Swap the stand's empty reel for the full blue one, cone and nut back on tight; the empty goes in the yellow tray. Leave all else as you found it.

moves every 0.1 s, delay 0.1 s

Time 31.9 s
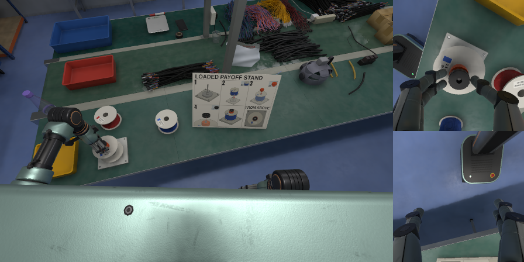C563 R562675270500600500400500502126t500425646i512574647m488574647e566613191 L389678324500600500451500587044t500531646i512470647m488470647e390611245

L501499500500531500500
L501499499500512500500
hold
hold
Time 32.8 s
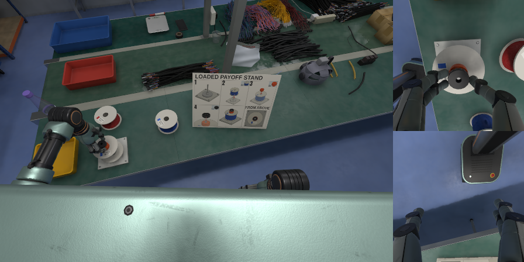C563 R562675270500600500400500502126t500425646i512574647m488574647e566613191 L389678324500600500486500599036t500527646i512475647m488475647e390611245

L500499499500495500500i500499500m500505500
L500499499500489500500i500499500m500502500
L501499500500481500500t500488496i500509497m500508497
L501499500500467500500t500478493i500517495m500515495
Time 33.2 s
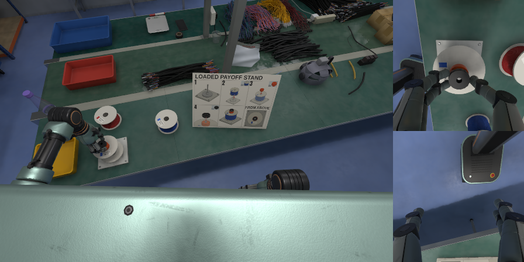C563 R562675270500600500400500502126t500425646i512574647m488574647e566613191 L389678324500600500476500597035t500529646i512476647m488478647e390611245

L501499500500453500500t500484495i500512497m500511496
L501499499500447500500t500483495i500513497m500512496
L501499499500445501500t500480493i500515495m500515495
L501499499500446501500t500477491i500517494m500517494
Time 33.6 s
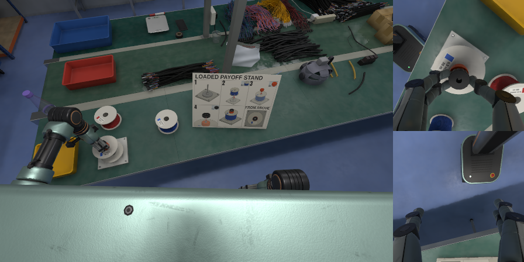C563 R562675270500600500400500502126t500425646i512574647m488574647e566613191 L389678324500600500423500564031t500526645i512478646m488479646e390611245

L501499498500446500500t500475490i500518493m500518493
L501499498500446500500t500474489i500519493m500519492
L501499498500445500500t500471487i500521492m500521491
L501499498500445500500t500470487i500522492m500522491
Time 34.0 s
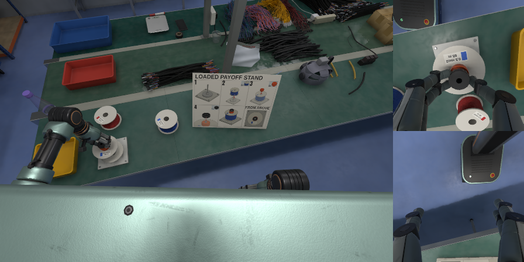C563 R562675270500600500400500502126t500425646i512574647m488574647e566613191 L389678324500600500401500490030t500526645i512479646m488480646e390611245

L501499498500445500500
L502499498500444500500t500471487
L502499498500446500500
L502499498500446500500
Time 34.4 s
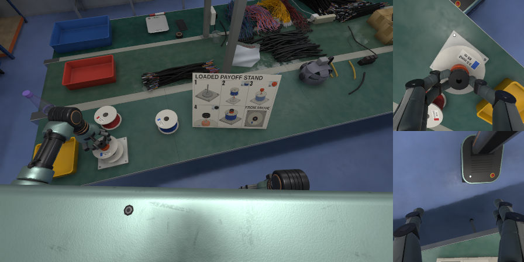C563 R562675270500600500400500502126t500425646i512574647m488574647e566613191 L389678324500600500441500420029t500526645i512479646m488480646e390611245

L502499498500446500500
L503499498500445500500
L503499498500445500500
L503499498500444499500
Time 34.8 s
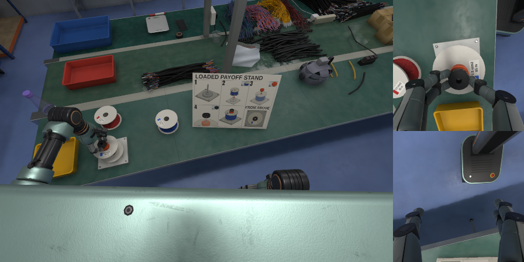C563 R562675270500600500400500502126t500425646i512574647m488574647e566613191 L389678324499600500517500401029t500526645i512478646m488480646e390611245

L503499499500446499500
L503499499500446500500
L503499499500446500500
L503499500500444499500
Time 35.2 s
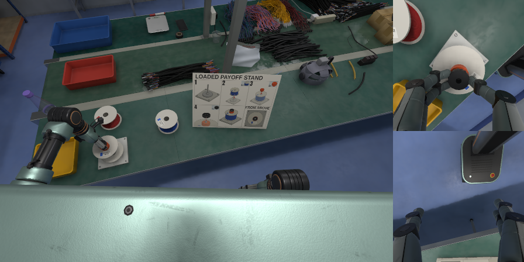C563 R562675270500600500400500502126t500425646i512574647m488574647e566613191 L389678324500600500583500445029t500525645i512478646m488480646e390611245

L503499500500445499500
L502499500500445500500
L502499500500446500500
L502499500500446499500
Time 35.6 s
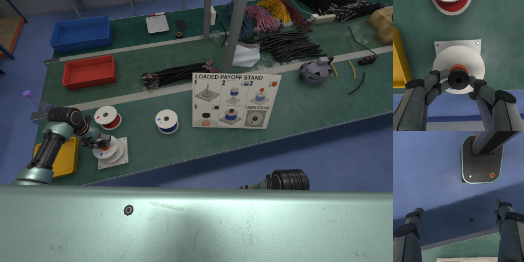C563 R562675270500600500400500502126t500425646i512574647m488574647e566613191 L389678324500600500597500524029t500525645i512478646m488480646e390611245

L502499500500444499500
L502499500500445500500
L501499500500449500500
L501499500501468500500
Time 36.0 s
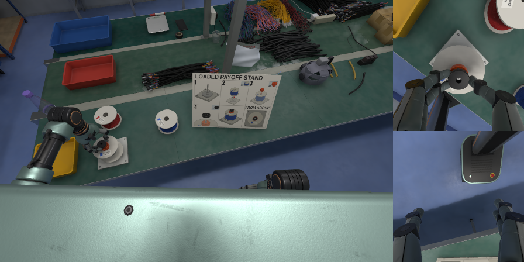C563 R562675270500600500400500502126t500425646i512574647m488574647e566613191 L389678324500600500549500587029t500525645i512478646m488480646e390611245

L501499500501488500500
hold
hold
L501499500500501500500t500485495i500512496m500512496
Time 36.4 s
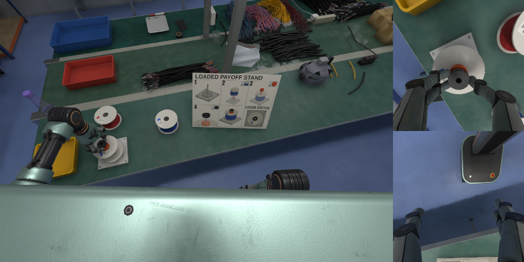C563 R562675270500600500400500502126t500425646i512574647m488574647e566613191 L389678324500600500523500597029t500525645i512478646m488480646e390611245

L501498500500502500500t500501500i500501500m500501500
L501498500500506500500t500501500i500499500m500499500
L501498500501513500500t500502500i500498500m500498500
L501499500501530500500t500503500i500497500m500497500
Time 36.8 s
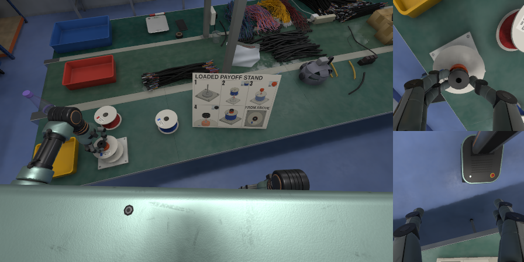C563 R562675270500600500400500502126t500425646i512574647m488574647e566613191 L389678324500600500529500596034t500527645i512476647m488478647e390611245

L500499499500546500500t500504500i500497500m500497500
L500499499500553500500t500502500m500497500
L500499500500556500500t500499500
L500499499500555500500t500499500i500498500m500496500
